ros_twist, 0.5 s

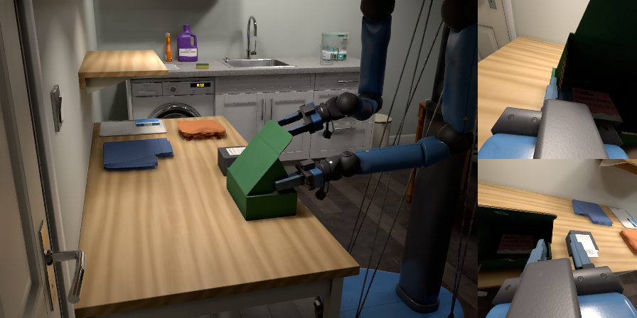R 465 -70 211, 90 -21 -37, -5 -91 41, 48. L 553 141 103, 98 0 -20, 1 -100 1, 6. Base. Camera 983 1282 626, -24 -91 -34, -97 25 1

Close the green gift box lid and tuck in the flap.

right_twist: {linear: {x: 0.090, y: 0.058, z: 0.176}, angular: {x: -0.82, y: 0.64, z: 0.68}}
right_gripper: {position: 0.048}
left_twist: {linear: {x: 0.000, y: 0.000, z: 0.000}, angular: {x: 0.00, y: 0.00, z: 0.00}}
left_gripper: {position: 0.000}
cmd_vel: {linear: {x: 0.000, y: 0.000}, angular: {z: 0.000}}
